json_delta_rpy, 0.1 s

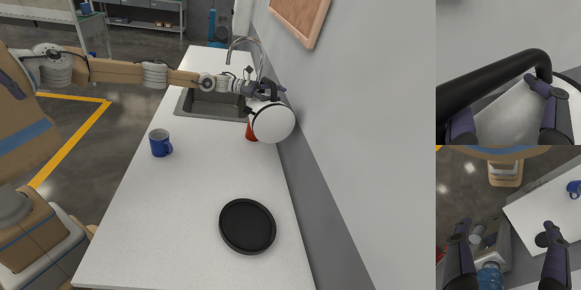R 279 56 1333, 0 0 -100, 0 100 0, 126, tips 0 -74 146, 0 74 147. L 549 776 1194, 99 11 11, 12 -99 -5, 63, tips 0 36 145, 0 -44 146. Camera 730 37 1527, -37 67 -64, 83 56 10

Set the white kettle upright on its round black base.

{"left": {"position": {"x": 6.0, "y": -7.3, "z": -5.5}, "rotation": {"roll": 2.2, "pitch": 2.0, "yaw": 0.0}, "grip": 0.93}}
